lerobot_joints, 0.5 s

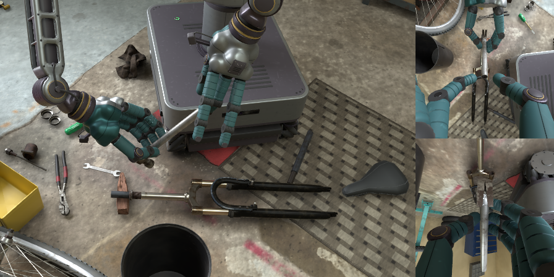R joints 82 108 55 59 125 -59 -32, 480 -337 309, 10 75 -66, -99 12 -1, 17, tips 0 -25 231, 37 21 234, 0 20 234, -37 19 234. L joints -40 84 -26 103 98 28 -69, 501 -191 518, -6 -35 -94, -99 12 1, 40, tips 0 35 232, 37 -164 207, 0 -33 234, -37 -164 207. Torso joints 20. Camera 1372 -421 1402, -62 18 -76, 20 98 7
{"right_j1.pos": 81.8, "right_j2.pos": 107.9, "right_j3.pos": 55.1, "right_j4.pos": 58.6, "right_j5.pos": 125.4, "right_j6.pos": -59.4, "right_j7.pos": -32.4, "right_grip.pos": 8, "right_thumb_x.pos": 0.0, "right_thumb_y.pos": -24.9, "right_thumb_z.pos": 231.4, "right_index_x.pos": 36.8, "right_index_y.pos": 20.6, "right_index_z.pos": 234.4, "right_middle_x.pos": 0.0, "right_middle_y.pos": 20.0, "right_middle_z.pos": 234.2, "right_ring_x.pos": -36.8, "right_ring_y.pos": 19.2, "right_ring_z.pos": 234.4, "left_j1.pos": -40.4, "left_j2.pos": 83.8, "left_j3.pos": -25.7, "left_j4.pos": 103.4, "left_j5.pos": 97.7, "left_j6.pos": 28.1, "left_j7.pos": -69.0, "left_grip.pos": 20, "left_thumb_x.pos": 0.0, "left_thumb_y.pos": 35.4, "left_thumb_z.pos": 231.6, "left_index_x.pos": 36.8, "left_index_y.pos": -164.2, "left_index_z.pos": 206.6, "left_middle_x.pos": 0.0, "left_middle_y.pos": -32.8, "left_middle_z.pos": 234.3, "left_ring_x.pos": -36.8, "left_ring_y.pos": -163.9, "left_ring_z.pos": 206.7, "t1.pos": 19.6}

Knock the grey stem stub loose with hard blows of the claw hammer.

{"right_j1.pos": 78.8, "right_j2.pos": 103.9, "right_j3.pos": 47.1, "right_j4.pos": 62.2, "right_j5.pos": 115.1, "right_j6.pos": -45.7, "right_j7.pos": -20.9, "right_grip.pos": 1, "right_thumb_x.pos": 0.0, "right_thumb_y.pos": -6.6, "right_thumb_z.pos": 224.2, "right_index_x.pos": 36.9, "right_index_y.pos": 10.4, "right_index_z.pos": 230.7, "right_middle_x.pos": 0.0, "right_middle_y.pos": 10.8, "right_middle_z.pos": 230.7, "right_ring_x.pos": -36.9, "right_ring_y.pos": 10.1, "right_ring_z.pos": 230.6, "left_j1.pos": -36.9, "left_j2.pos": 95.2, "left_j3.pos": -23.9, "left_j4.pos": 92.2, "left_j5.pos": 103.0, "left_j6.pos": 27.2, "left_j7.pos": -72.5, "left_grip.pos": 20, "left_thumb_x.pos": 0.0, "left_thumb_y.pos": 35.5, "left_thumb_z.pos": 231.6, "left_index_x.pos": 36.9, "left_index_y.pos": -164.3, "left_index_z.pos": 206.9, "left_middle_x.pos": 0.0, "left_middle_y.pos": -33.0, "left_middle_z.pos": 234.3, "left_ring_x.pos": -36.9, "left_ring_y.pos": -163.5, "left_ring_z.pos": 206.5, "t1.pos": 22.7}
